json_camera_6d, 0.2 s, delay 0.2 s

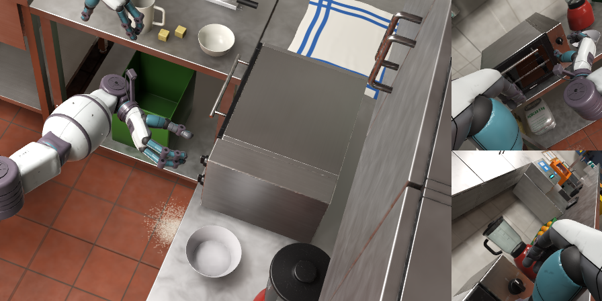R -113 -14 1804, 95 31 9, -17 74 -65, 55, tips 21 20 153, 30 96 155, 6 96 154. L -312 -340 1847, -11 54 84, -94 -34 9, 119, tips 21 14 152, 30 -130 154, 6 -130 154. Camera 2619, 11 -54 -84
{"right": {"position": [-0.113, -0.014, 1.804], "rotation": [0.269, -0.600, -0.753, -0.174, 0.739, -0.651], "gripper": 0.055, "thumb": [0.021, 0.020, 0.153], "index": [0.030, 0.096, 0.155], "middle": [0.006, 0.096, 0.154]}, "left": {"position": [-0.312, -0.340, 1.847], "rotation": [-0.331, 0.774, -0.540, -0.937, -0.335, 0.094], "gripper": 0.119, "thumb": [0.021, 0.014, 0.152], "index": [0.030, -0.130, 0.154], "middle": [0.006, -0.130, 0.154]}}

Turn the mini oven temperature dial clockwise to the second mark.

{"right": {"position": [-0.102, -0.012, 1.806], "rotation": [0.114, -0.545, -0.831, -0.324, 0.770, -0.549], "gripper": 0.056, "thumb": [0.022, 0.020, 0.153], "index": [0.030, 0.095, 0.155], "middle": [0.006, 0.096, 0.154]}, "left": {"position": [-0.313, -0.340, 1.848], "rotation": [-0.331, 0.773, -0.541, -0.937, -0.335, 0.095], "gripper": 0.119, "thumb": [0.021, 0.014, 0.152], "index": [0.030, -0.130, 0.154], "middle": [0.006, -0.130, 0.154]}}
